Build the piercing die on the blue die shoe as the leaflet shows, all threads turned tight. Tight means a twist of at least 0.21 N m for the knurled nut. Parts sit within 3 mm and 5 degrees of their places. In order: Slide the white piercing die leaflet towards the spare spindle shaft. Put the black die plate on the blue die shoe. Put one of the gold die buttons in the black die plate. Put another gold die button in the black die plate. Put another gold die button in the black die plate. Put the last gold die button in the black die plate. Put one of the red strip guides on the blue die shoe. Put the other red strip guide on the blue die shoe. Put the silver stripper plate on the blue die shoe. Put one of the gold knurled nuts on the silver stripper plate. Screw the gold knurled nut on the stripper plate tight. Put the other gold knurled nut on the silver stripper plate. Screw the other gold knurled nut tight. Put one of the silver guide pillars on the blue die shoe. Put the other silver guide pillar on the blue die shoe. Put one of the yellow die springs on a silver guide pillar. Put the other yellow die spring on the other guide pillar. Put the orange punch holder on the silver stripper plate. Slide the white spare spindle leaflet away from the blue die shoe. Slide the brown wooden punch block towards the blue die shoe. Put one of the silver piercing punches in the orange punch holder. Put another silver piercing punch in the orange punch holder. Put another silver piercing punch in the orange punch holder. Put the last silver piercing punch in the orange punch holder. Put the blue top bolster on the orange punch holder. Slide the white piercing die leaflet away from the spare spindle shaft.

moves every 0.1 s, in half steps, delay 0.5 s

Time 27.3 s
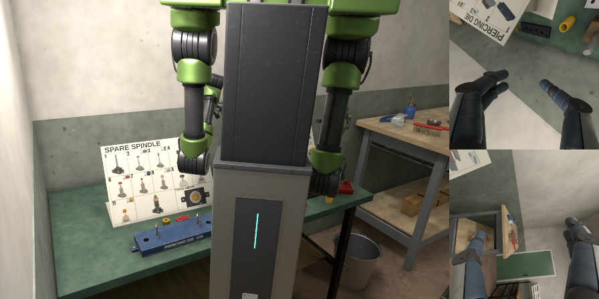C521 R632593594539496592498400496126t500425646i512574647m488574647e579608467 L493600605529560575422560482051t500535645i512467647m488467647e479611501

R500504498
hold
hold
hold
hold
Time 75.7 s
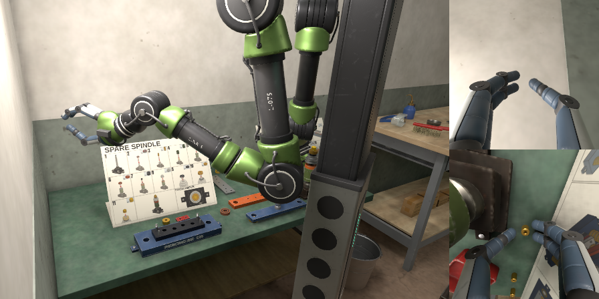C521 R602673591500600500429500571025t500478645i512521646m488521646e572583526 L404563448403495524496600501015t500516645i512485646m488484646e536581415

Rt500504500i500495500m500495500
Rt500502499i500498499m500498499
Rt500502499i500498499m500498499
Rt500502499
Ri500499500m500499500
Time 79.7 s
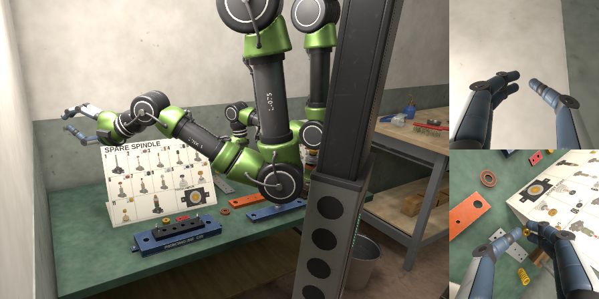C521 R503639551453588491412453506006t500488645i512512646m488511646e583582505 L404564448403495524496600502015t500516645i512485646m488484646e536581415

R415542397486560481500
R414532395487562478500
R416522391488564474500
R421510386490564471500m500499500
R426500381490564471500
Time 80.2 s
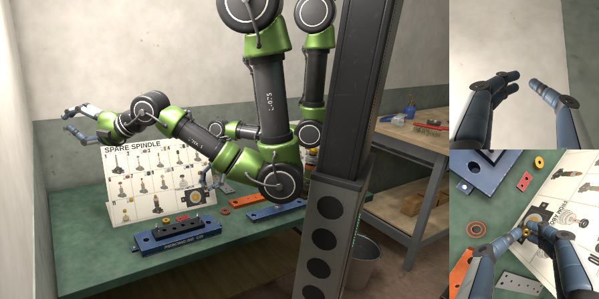C521 R488652530457590492415462535006t500488645i512512646m488511646e579583512 L404564448403495524496600502015t500516645i512485646m488484646e536581415

R433492377489564470500
R440486374489562468500
R448484370489560468500
R455488375489556468500
R469506400493544475500
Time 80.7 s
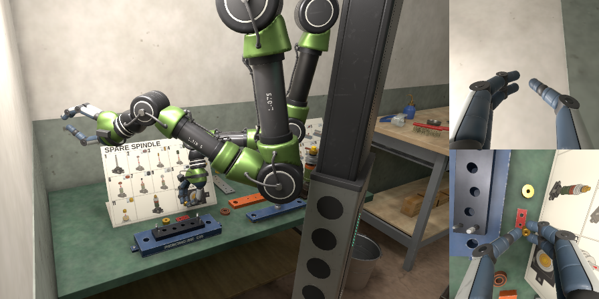C521 R470658509471596502434479572006t500488645i512512646m488511646e561583516 L403564448403496524496600502015t500516645i512485646m488484646e536581415

R482522434494530483500
R493524467
hold
hold
hold
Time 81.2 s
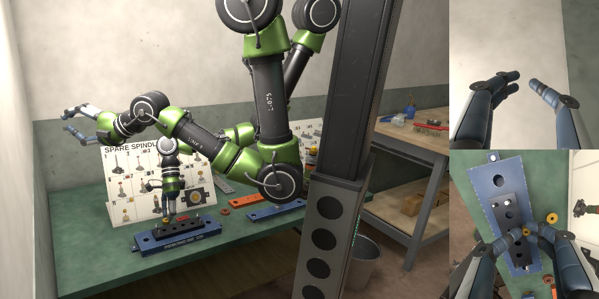C521 R458656483494600503466495594006t500488645i512512646m488511646e540579512 L403564448403496524496600502015t500516645i512485646m488484646e536581415

hold
hold
hold
hold
R504500501
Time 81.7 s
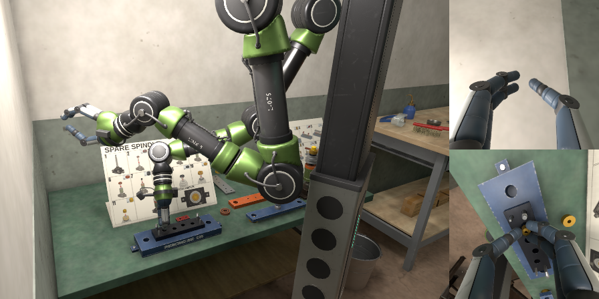C521 R456659477500600502475498597006t500488645i512512646m488511646e532576509 L403564448403495524496600502015t500516645i512485646m488484646e537581415

hold
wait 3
R502500500498500502500
R502502500
R502506500
R502508500
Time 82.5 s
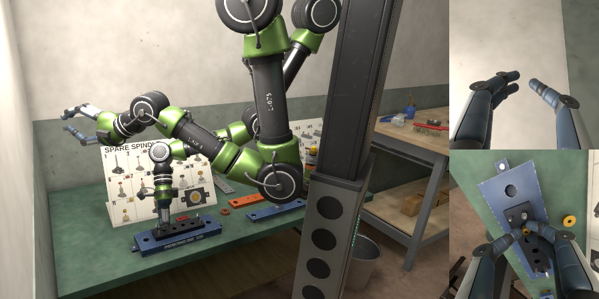C521 R456660477500600501475499597006t500488645i512512646m488511646e532576509 L403564448403495524496600502015t500516645i512485646m488484646e536581415

R502510500
R502510502
R502510502
hold
hold
hold
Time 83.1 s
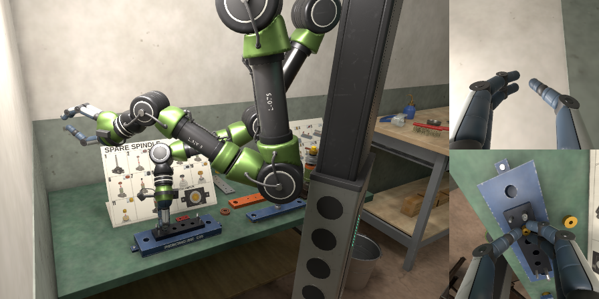C521 R456661477499600501475499597006t500488645i512512646m488511646e533576509 L403564448403495524496600502015t500516645i512485646m488484646e536581415

hold
R502498500
Rt500501500
Rt500499500i500501500m500501500
Rt500498500i500503500m500503500
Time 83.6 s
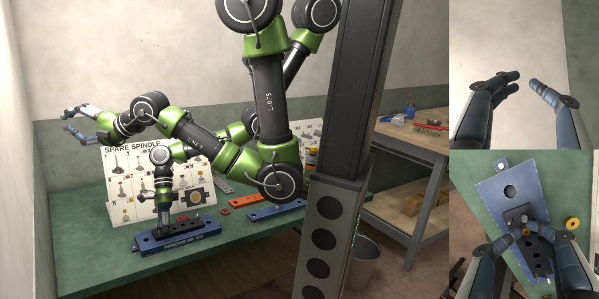C521 R456662477499600501475499597005t500488645i512512646m488511646e532575509 L403564448403495524496600502015t500516645i512485646m488484646e536581415

Rt500496500i500504500m500504500
Rt500495500i500505500m500505500
Rt500495500m500505500
R502498502
hold
Rt500499500
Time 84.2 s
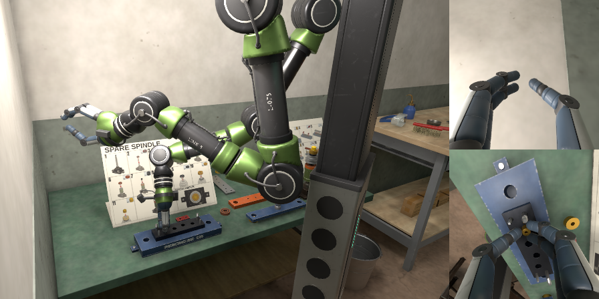C521 R456662477499600501475499597007t500487645i512513646m488512646e532575509 L403564448403496524496600502015t500516645i512485646m488484646e536581415

hold
hold
R502474500
R507452503t500497500i500503500m500503500
R529432510500492502500
